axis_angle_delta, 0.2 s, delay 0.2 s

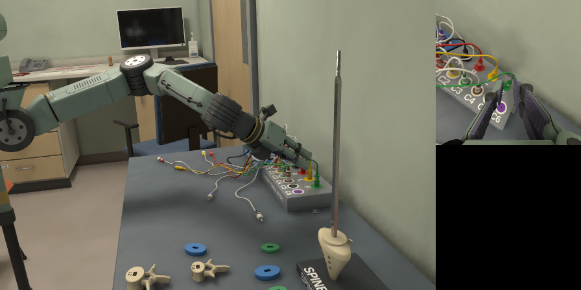R 933 -182 876, 78 18 -60, 46 -81 36, 19. Base. Camera 608 -1082 1221, 13 94 -30, 99 -16 -6

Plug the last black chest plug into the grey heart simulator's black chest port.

position: -1.2 0.2 1.5; rotation: -0.60 0.60 0.53 17.1
base: 0.0 0.0 0.0
